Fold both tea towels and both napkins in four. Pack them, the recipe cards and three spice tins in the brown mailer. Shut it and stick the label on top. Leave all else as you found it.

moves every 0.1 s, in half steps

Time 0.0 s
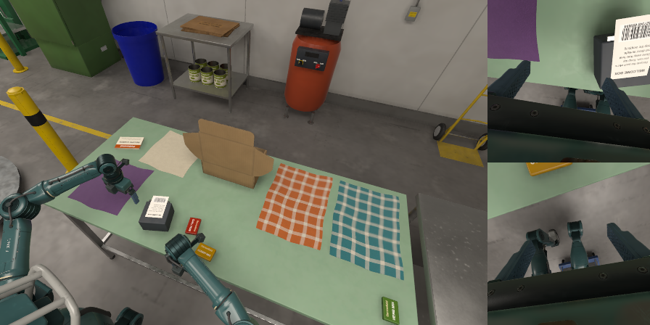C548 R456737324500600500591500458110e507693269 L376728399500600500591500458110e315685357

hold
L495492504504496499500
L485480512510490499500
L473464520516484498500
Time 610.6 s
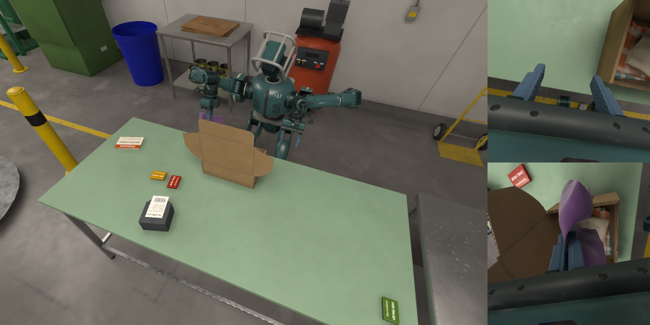C548 R461696491490596474534527590003e439673569 L564715472486593465407500536070e643670513

hold
hold
R517500494500498500500
R536500487501496502500
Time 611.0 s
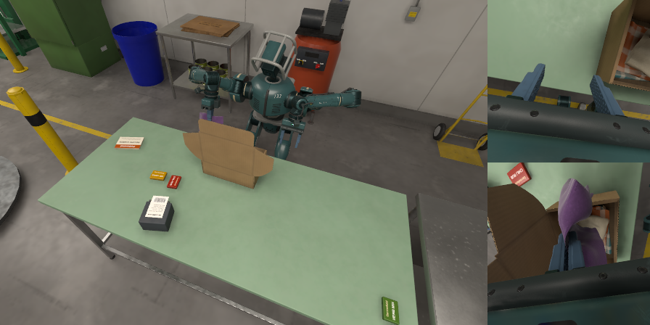C548 R464696490491596474533527590003e440672568 L564715472486593465407500536070e643670513

R555500481501494502500
R564500477503492501500
R568502476503492501500
R566502477501492502500
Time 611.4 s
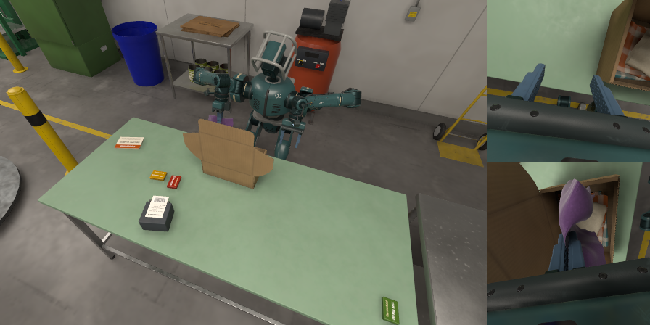C548 R477696485490596475528526592003e446671561 L564715471486593465407500536070e643670513

R562502476501492502500
R556502478501492502500
R552504480503492501500
R548504481501490502500
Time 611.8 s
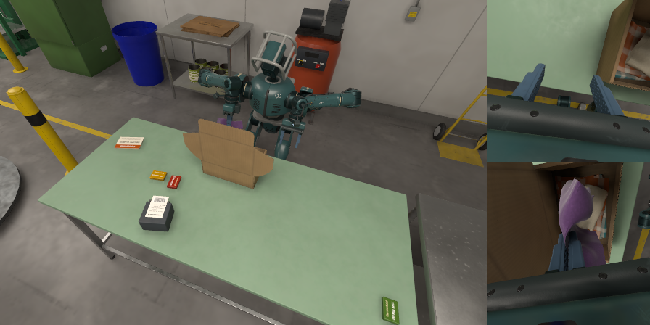C548 R488697481491597476522526594003e454669555 L564715472486593465407500536070e643670513

R541504484501490502500
R535504484501490502500
R529504486503484501500
R525506487503476503500
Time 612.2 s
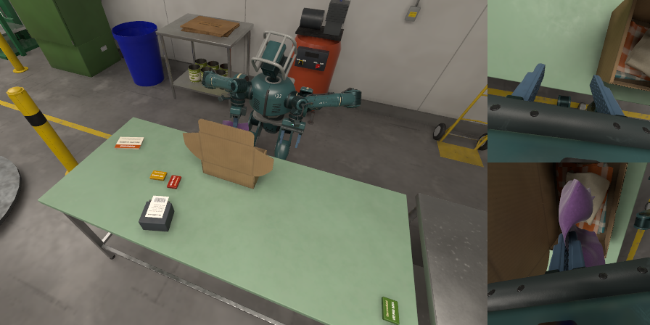C548 R495698478492597476512525596003e460669551 L564715472486593465407500536070e643670513

R521508488503472503500
R519510487503470503500
R516512486503470503500
R514512485503472503500
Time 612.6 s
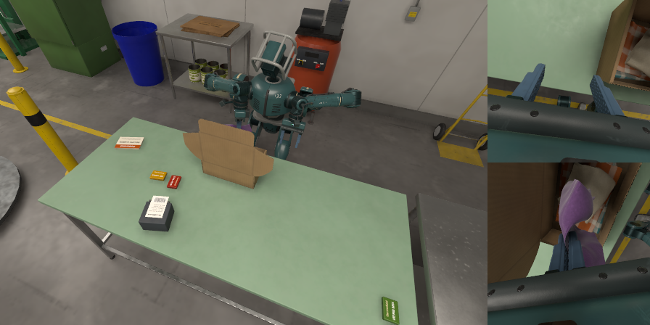C548 R499700475494597477491522597003e463671548 L564715472486593465407500536070e643670513

R512512487501472504500
R512514487502470506500
R512516487504470505500
R512516487503472503500
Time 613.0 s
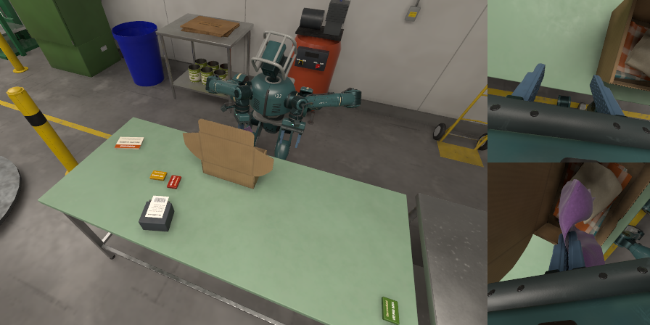C548 R502703472496598478471520594003e465673545 L564715472486593465407500536070e643670513

R511514488503472503500
R511512490503472503500
R513512489503470503500
R513512489503470501500
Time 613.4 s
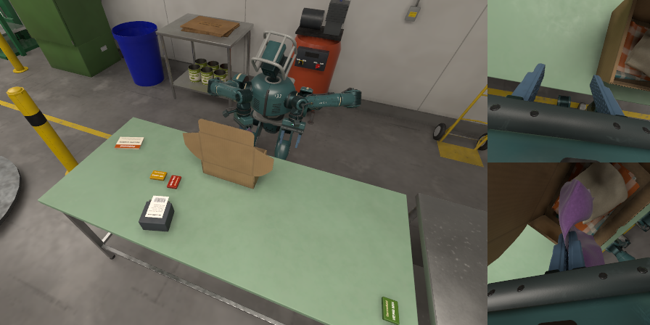C548 R504706470499598480451517586003e468675543 L564715472486593465407500536070e643670513

R511514490503470501500
R510514492504472501500
R512514492504472501500
R512512492504472501500
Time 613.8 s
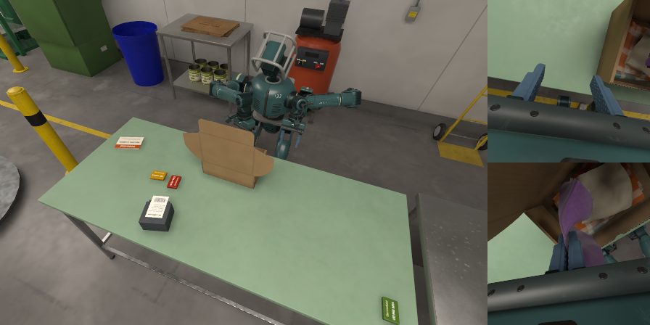C548 R507709468502599483435514574003e470678540 L564715472486593465407500536070e643670513

R511512490503470501500
R511512490503470501500
R512512492503472501500
R512514492504472501500
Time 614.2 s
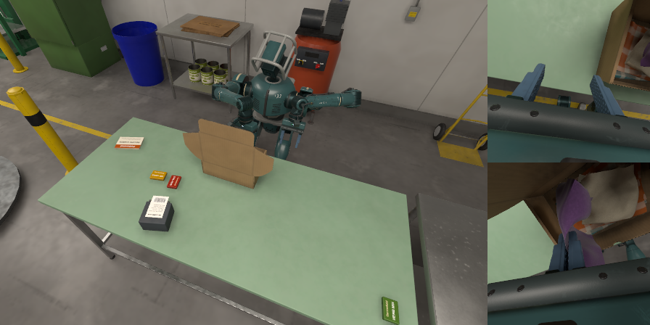C548 R509711467505599486420512559003e473680538 L564715472486593465407500536070e643670513

R514514491504470501500
R516514490503470501500
R516512490503474501500
R514510491502478499500
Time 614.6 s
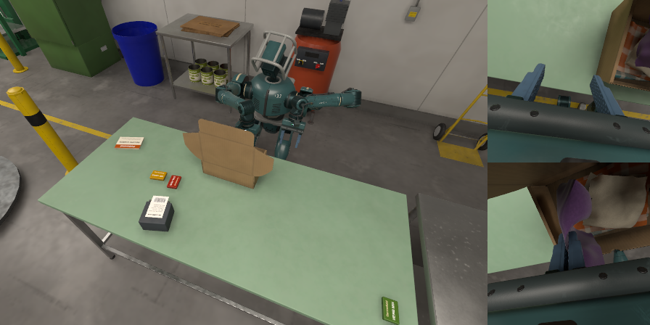C548 R512714465507599490410511543003e478682536 L564715472486593465407500536070e643670513

R514508493502482499500
R511506494500486500500
R506504498501492502500
hold
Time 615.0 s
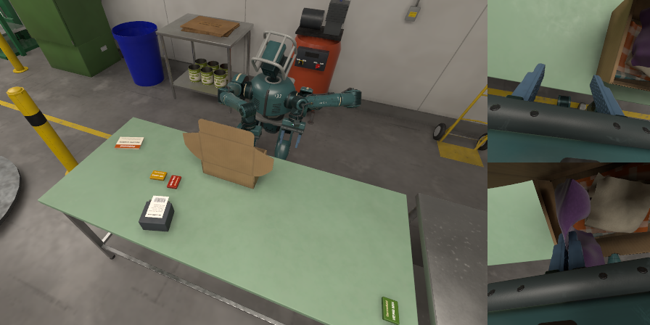C548 R514716464508599491407510535003e481683535 L564715472486593465407500536070e643670513

hold
hold
hold
hold
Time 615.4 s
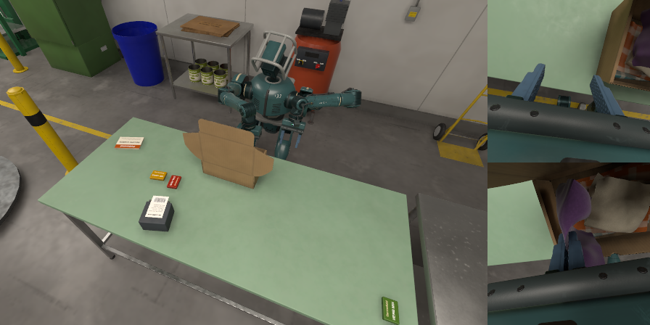C548 R514715464507599491407510535003e481683535 L564715472486593465407500536070e643670513

R498500501
hold
hold
hold
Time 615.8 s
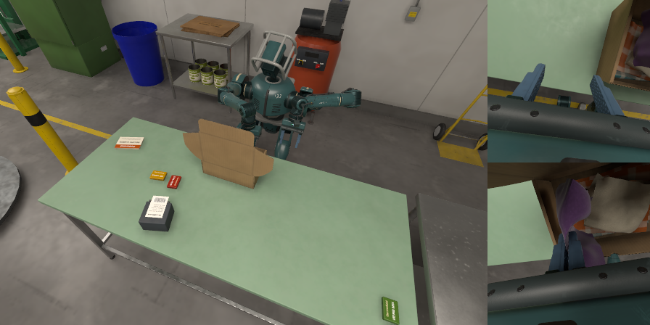C548 R514715464507599491407510535003e481683535 L564715472486593465407500536070e643670513

hold
hold
hold
hold
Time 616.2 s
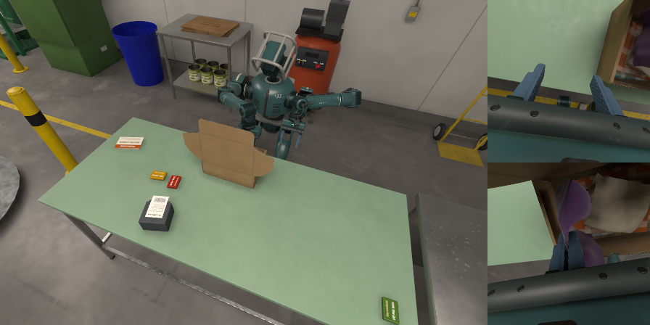C548 R514716464507599491407510535003e481683535 L564715472486593465407500536070e643670513

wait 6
R500510500
R500520500
R500530500
R498532501
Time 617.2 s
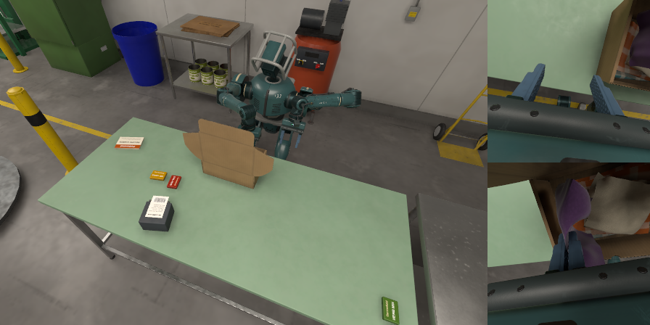C548 R514719464507599491407510535003e479685534 L564715472486593465407500536070e643670513

R498534501
R494530502e482508502
R487526505
R478524510
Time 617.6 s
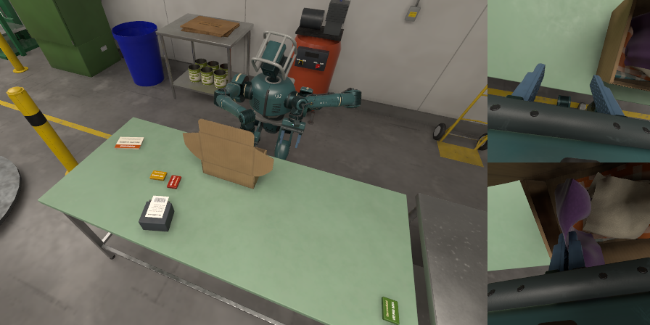C548 R513725464507599491407510535003e475687535 L564715471486593465407500536070e643670513

R472522510501500497500
R470520511
R470518513
R470518513499500498500
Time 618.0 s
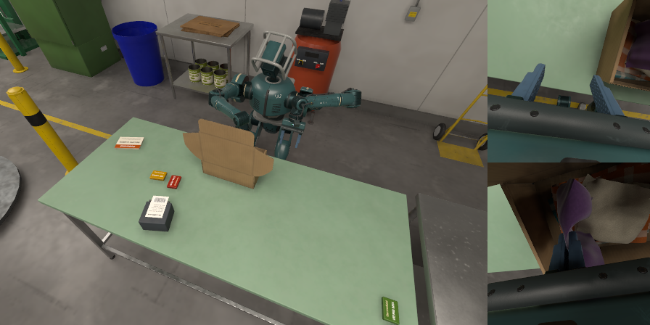C548 R507730467508599492407511535003e467689537 L564715471486593465407500536070e643670513

R472518512
R472518510
R472518510499498498500
R472520510501498497500
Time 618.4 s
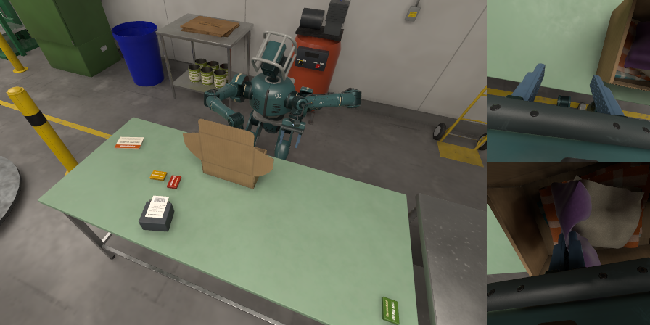C548 R501733469510599491407512535003e460692539 L564715472486593465407500536070e643670513

R472520512501500497500
R474522511501500497500
R476522511501500497500
R475522509501500496500
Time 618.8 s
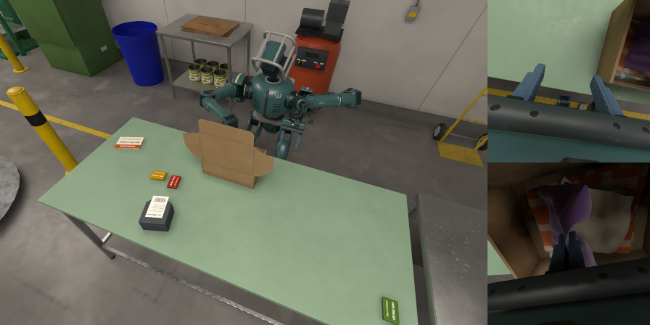C548 R495738471512599492407514535003e454695542 L564715472486593465407500536070e643670513

R475522509
R475524509499500496500
R478524510499500496500
R478524510498500494500
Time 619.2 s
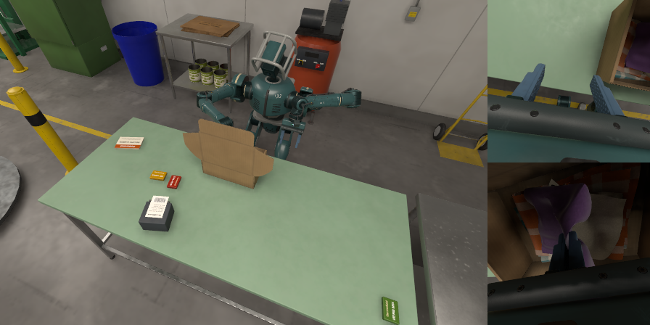C548 R490743473514599491408517535003e449698545 L564715472486593465407500536070e643670513

R481524507
R483522506499500496500
R487518505499500496500
R491512503499500496500
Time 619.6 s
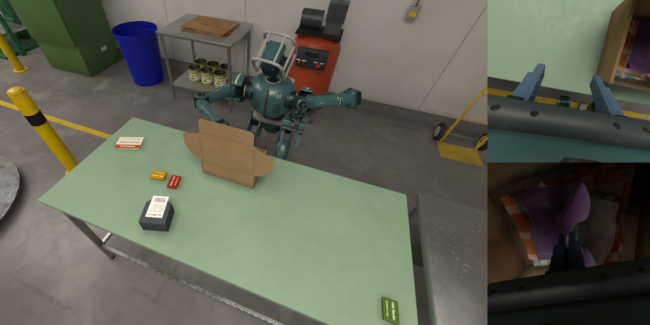C548 R487747474517598490408520535003e445701548 L564715472486593465407500536070e643670513

R494506502
hold
hold
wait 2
R498504501499500498500
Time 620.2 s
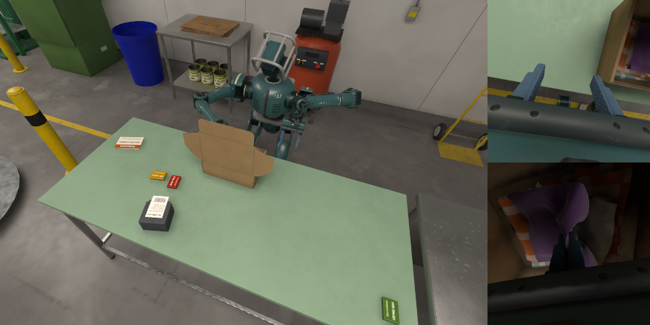C548 R486748474518598490408521534003e444702548 L564715472486593465407500536070e643670513

R498508501499498496500
R496510501498498494500
R496510501498500494500
R496510501
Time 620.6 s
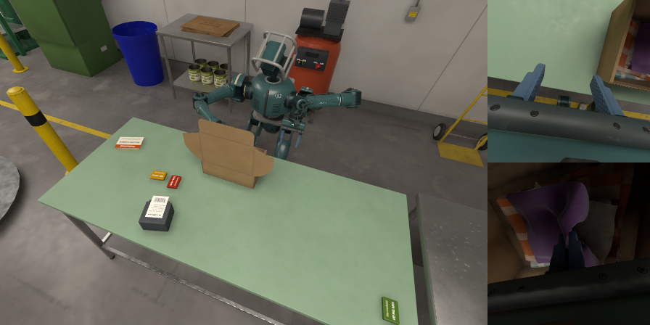C548 R485750475521597489409524534003e442703549 L564715472486593465407500536070e643670513

R496510501499500496500
hold
hold
hold
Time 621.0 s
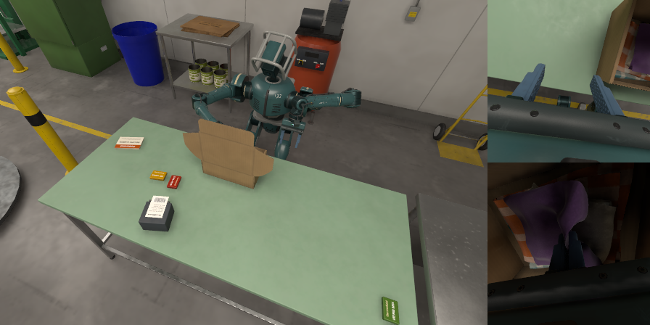C548 R485751475523597488409526534003e441704550 L564715472486593465407500536070e643670513

R500502500500500500540
R500502500500500500540
R500500500500500500538
hold
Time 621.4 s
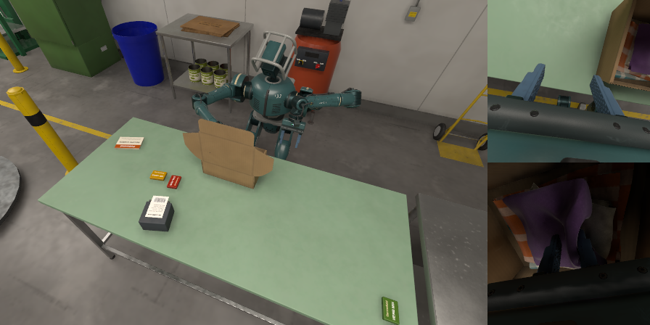C548 R485751475523597488409526534029e441705550 L564715472486593465407500536070e643670513

hold
hold
hold
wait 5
R495486504
